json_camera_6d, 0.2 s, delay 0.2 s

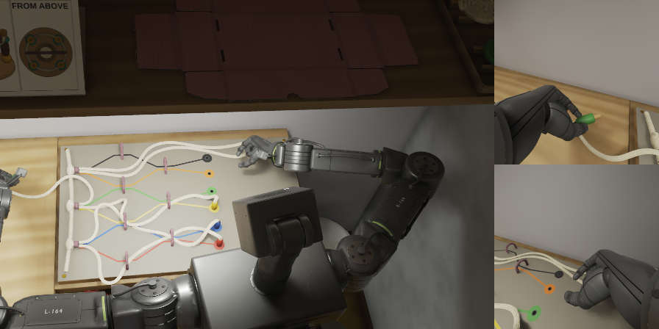R -17 -15 1576, -67 49 56, -15 -83 54, 13, tips 13 21 104, 13 57 105, 5 36 62, -8 34 56, -18 33 50. L -585 35 1474, 20 8 98, 82 53 -22, 5, tips 14 -27 104, 13 -51 105, 5 -38 53, -8 -36 47, -18 -35 43. Base. Camera 1385, 14 -55 -82
{"right": {"position": [-0.017, -0.015, 1.576], "rotation": [-0.724, -0.276, -0.632, -0.153, -0.829, 0.538], "gripper": 0.013, "thumb": [0.013, 0.021, 0.104], "index": [0.013, 0.057, 0.105], "middle": [0.005, 0.036, 0.062], "ring": [-0.008, 0.034, 0.056], "little": [-0.018, 0.033, 0.050]}, "left": {"position": [-0.585, 0.035, 1.474], "rotation": [0.537, -0.842, -0.040, 0.819, 0.532, -0.216], "gripper": 0.005, "thumb": [0.014, -0.027, 0.104], "index": [0.013, -0.051, 0.105], "middle": [0.005, -0.038, 0.053], "ring": [-0.008, -0.036, 0.047], "little": [-0.018, -0.035, 0.043]}, "base": [0.000, 0.000, 0.000]}

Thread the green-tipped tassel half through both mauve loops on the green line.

{"right": {"position": [-0.124, -0.001, 1.556], "rotation": [-0.722, -0.276, -0.635, -0.153, -0.831, 0.535], "gripper": 0.013, "thumb": [0.013, 0.021, 0.104], "index": [0.012, 0.058, 0.105], "middle": [0.005, 0.037, 0.062], "ring": [-0.008, 0.034, 0.055], "little": [-0.018, 0.033, 0.049]}, "left": {"position": [-0.509, 0.039, 1.504], "rotation": [0.746, -0.653, -0.134, 0.565, 0.726, -0.392], "gripper": 0.000, "thumb": [0.015, -0.037, 0.102], "index": [0.015, -0.040, 0.102], "middle": [0.005, -0.038, 0.053], "ring": [-0.008, -0.036, 0.048], "little": [-0.018, -0.035, 0.043]}, "base": [0.000, 0.000, 0.000]}
